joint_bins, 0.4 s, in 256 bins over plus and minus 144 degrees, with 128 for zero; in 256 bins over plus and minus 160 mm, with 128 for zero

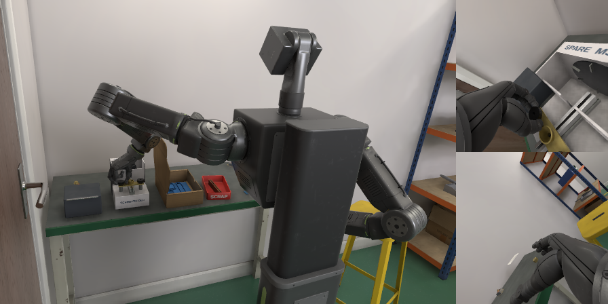R joints -56 16 -7 128 63 43 35, 289 -262 89, 96 28 5, 28 -96 4, 81, tips 13 -10 103, 18 89 104, 3 90 105, -11 90 102, -24 88 86. L joints 114 53 -143 104 68 -80 138, 485 398 98, 0 0 -100, -12 -99 0, 21, tips 12 -22 104, 20 -55 105, 5 -56 105, -8 -34 56, -18 -33 50. Torso joints 719. Base. Camera -691 529 653, 85 -40 -34, -40 -91 8

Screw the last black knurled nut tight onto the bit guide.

128 128 128 128 128 128 128 255 128 128 128 128 128 128 128 128 128 128 128 128 128 128 128 128 144 131 136 109 143 95 3 130 106 119 126 138 124 127 138 123 128 128 126 128 128 127 127 128 128 128
